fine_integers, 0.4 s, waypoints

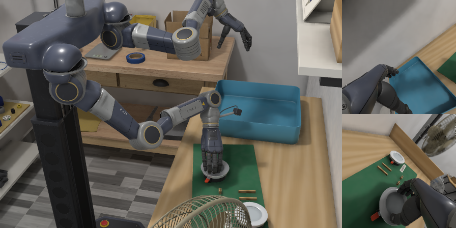R 508 0 884, 0 0 -100, 27 -96 0, 59, tips 13 10 125, 21 82 125, 4 86 125, -13 88 122, -27 89 109. L 512 401 1181, 0 0 -100, -100 0 0, 96, tips 15 12 123, 21 -106 124, 4 -106 125, -13 -107 122, -28 -104 102. Base. Camera 650 -1193 1839, -21 82 -52, 97 23 -2
50754,4,88358,31117,4259,56,5936,1308,956,12464,2081,8192,12519,414,8592,12498,-1269,8824,12151,-2746,8933,10909,51215,40126,118088,22213,-22203,-19,9600,1507,1200,12308,2107,-10566,12423,400,-10619,12530,-1251,-10691,12154,-2812,-10437,10222,0,0,0

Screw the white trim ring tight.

50837,-210,88688,29298,11154,-28,6594,1512,610,12465,2084,8747,12520,420,8704,12499,-1268,8807,12151,-2744,8933,10909,51265,40002,118084,22216,-22212,-22,9600,1507,1199,12309,2107,-10565,12424,400,-10619,12530,-1251,-10691,12154,-2811,-10437,10222,-35,12,2
